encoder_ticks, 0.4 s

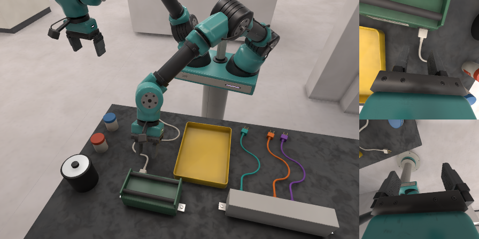R joints -4 23 84 -21 75 10, 616 -357 299, 0 0 -100, 0 -100 0, 94. L joints -25 62 72 -51 43 68, 815 -49 80, 45 7 -89, 16 -99 0, 44. Camera 1175 223 683, -64 -27 -72, -37 93 -2
2000,2308,3007,1812,2905,2161,94,1758,2752,2864,1463,2532,2819,44

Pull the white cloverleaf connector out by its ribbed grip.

2001,2309,3006,1812,2905,2160,94,1761,2757,2863,1450,2523,2829,44
